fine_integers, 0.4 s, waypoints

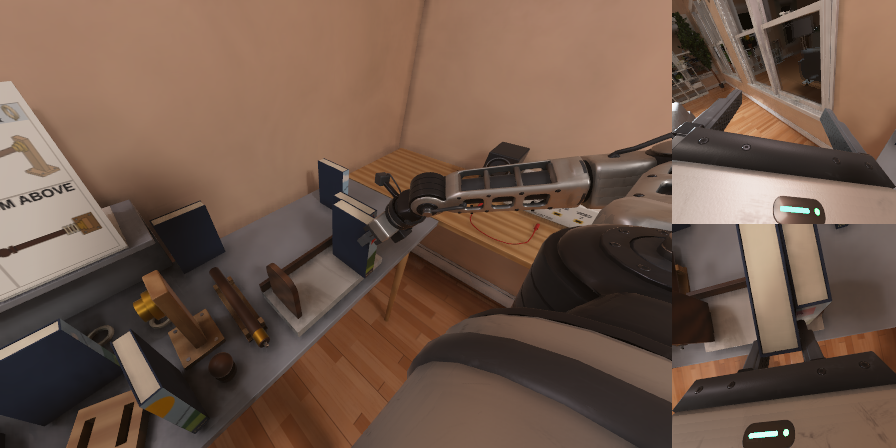R 378 -395 951, 54 4 -84, 8 -100 1, 36. L 175 622 1144, 55 83 -7, 74 -52 -43, 110. Base. Head -40 40. Camera 105 -56 1352, 58 -50 -64, -65 -76 0
37828,-39534,95084,-29949,-1217,-8821,3587,17522,62165,114369,-17438,-4852,-12731,11000,0,0,0,-7054,7001

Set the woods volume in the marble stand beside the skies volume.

37751,-39607,94777,-29927,-1213,-9015,8,17459,62205,114359,-17436,-4860,-12737,11000,-2,3,-1,-7052,7001
